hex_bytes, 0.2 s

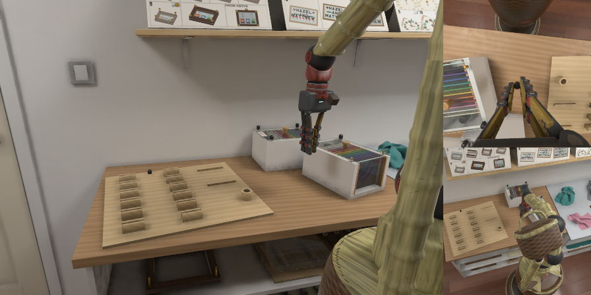R 286 304 894, -1 100 0, -93 -1 -35, 14. Base. Camera 487, 0 32 95, 100 0 0

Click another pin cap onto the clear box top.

8CF5E57F47EA811795FFF800800800
